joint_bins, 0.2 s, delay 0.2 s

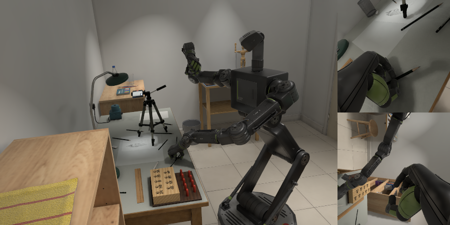R joints 43 80 13 124 133 -82 -65, 306 -257 477, 67 23 -71, -29 96 4, 9, tips 17 29 106, 18 64 107, 6 44 74, -10 40 66, -22 39 60. L joints 61 -2 -91 61 60 -36 19, 481 -184 2, -9 -13 -99, -61 79 -5, 0, tips 18 -37 106, 20 -52 108, 6 -45 63, -10 -43 56, -22 -42 51. Torso joints 412. Base. Camera 1133 1103 837, -41 -84 -34, -88 46 -8

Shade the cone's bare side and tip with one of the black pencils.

129 129 127 128 128 129 128 25 128 128 128 128 128 128 128 128 128 128 128 128 128 128 128 138 146 131 152 152 120 98 0 128 128 128 128 128 128 128 128 128 128 128 128 128 128 128 128 128 128 128
